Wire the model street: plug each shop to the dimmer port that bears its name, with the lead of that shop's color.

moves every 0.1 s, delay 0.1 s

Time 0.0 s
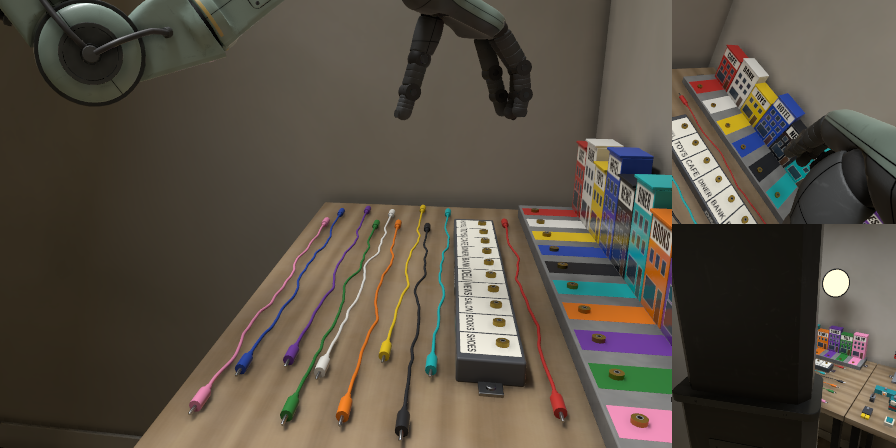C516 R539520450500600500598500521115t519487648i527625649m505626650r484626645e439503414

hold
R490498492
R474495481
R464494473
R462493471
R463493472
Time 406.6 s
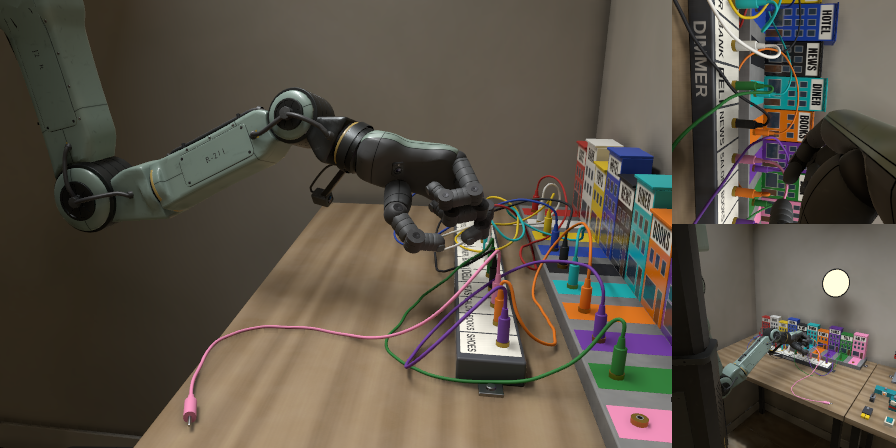C516 R535556418528557423596485524008t522537628i524577630m507552589r486549580e413554475

Rt500496505i498505507
Rt500483516i496520517
Rt500469520i496537518
Rt499462514i498537510
Rt498469504i500527500
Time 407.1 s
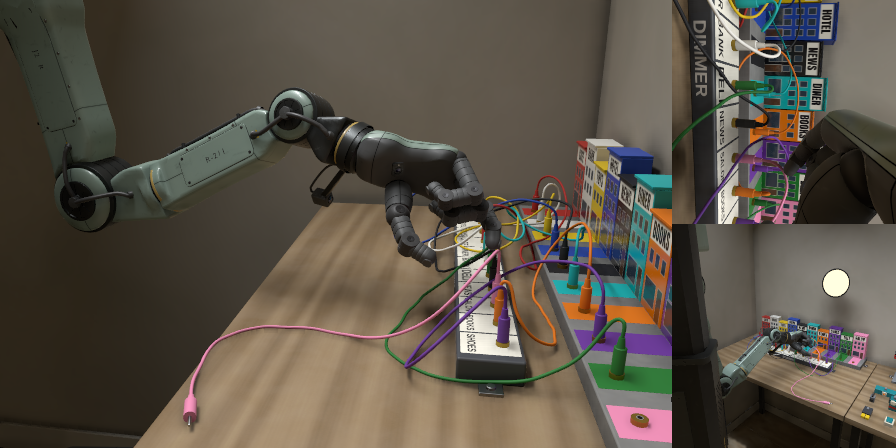C516 R535556418528557423596485523047t522513647i519607650m507552590r486549580e413554475

Rt498482499
Rt498491498
hold
R499500499t499502501i500498501
R492501495t500506501i500494501
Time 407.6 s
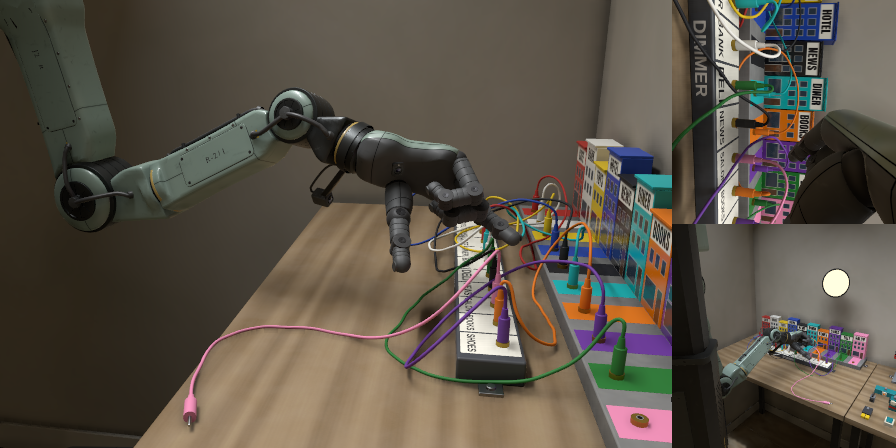C516 R535556418528557423596485523081t519487648i519623649m507552590r486549580e413554475

R485501491t500510501i500491501
R482501489t500511500i500490500
R481501489i500490499
R480502488499501501500t500506499i500490500
R479502487t500504499i500490500
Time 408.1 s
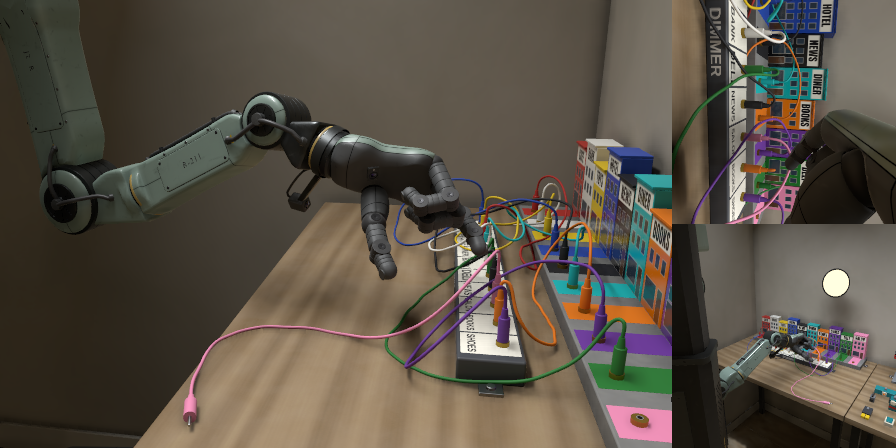C516 R527557413528557423596485524059t520501649i519607650m507552590r486549580e407555476

R478501486t500507500i500490500
R477501486499501501500t500509500i500489500
R477501486t500510500i500489500
R477502487499501501500t500510500i500489500
R477502487t500510500i501489500
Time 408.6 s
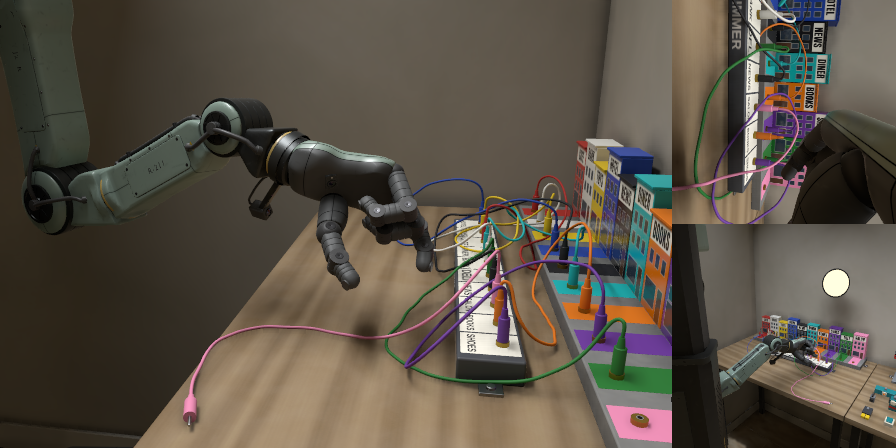C516 R514558406526557422597487523040t519512649i520591650m507552589r486549580e400556478

R477501486499501501500t500510500i501489500
R477501486498501501500t500510500i501490500
R477502486t500511500i500495500
R478502486499501501500t500511500i500496500
R478501486499501501500t500500499
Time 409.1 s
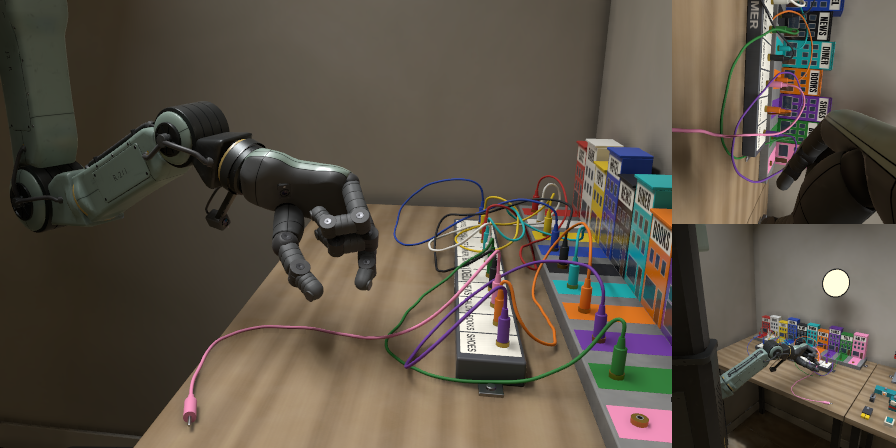C516 R501559398525555420597488522018t519528649i521578650m507552589r486549580e393556481

R477501486499501501500t501512497i502485496m500500498r500500498
R477502486499501501500t500502500i500499500m501500500r500499500
R477503487499501501500t500503501m500500501
R477503487499501501500t500500501m500500501r500500501
R478503486499501501500t501511497i502490497m500500498r500501498
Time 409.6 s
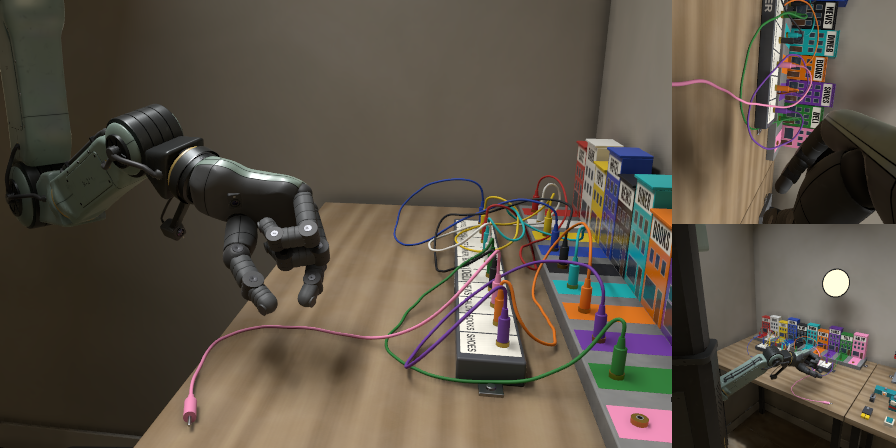C516 R488560391523554419597490521010t520534649i521574650m508552590r486548580e389556485

R478504486499501501500t500502500i500501500m500501500r500501500
R478505486499501501500m500500501
R478506487m500500501
R478507487499501501500
R480508488r500499500
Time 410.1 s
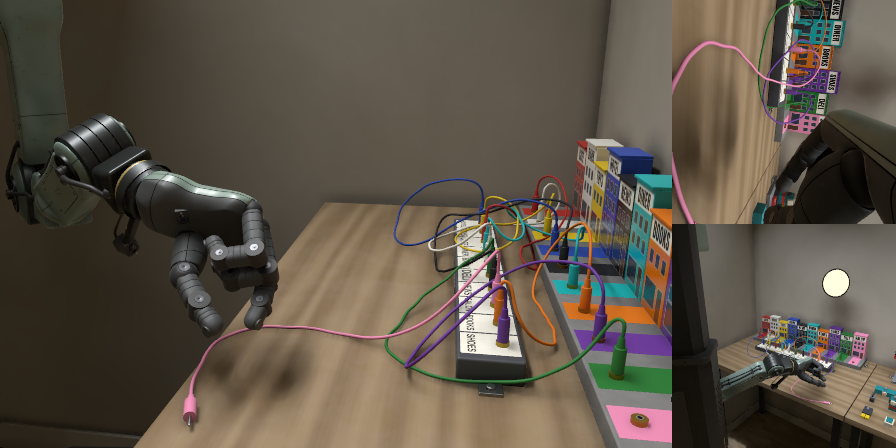C516 R475562383522553418598492520008t520537649i521575650m508553590r486549580e388555489

R484512491
R488515493
R490516494
R492515495
R495509497
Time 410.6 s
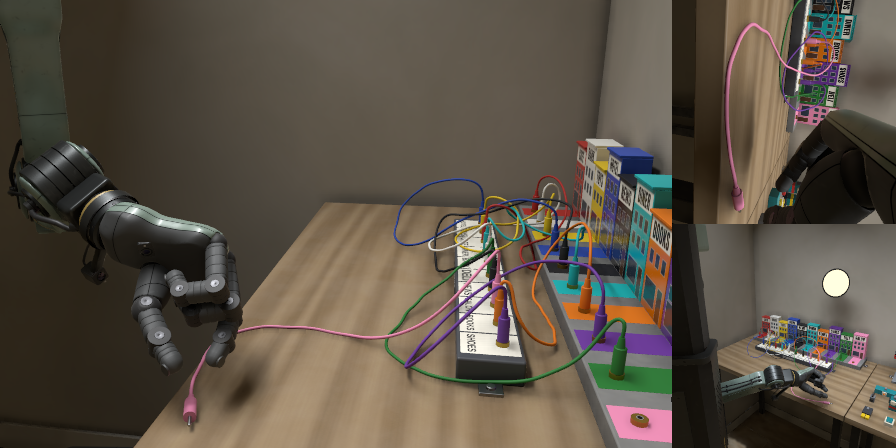C516 R468570379521553418598492520008t520537649i521575650m508553590r486548580e388555492

R498503499
hold
R500500500
R500501500
R501510500500501501500
R501520500
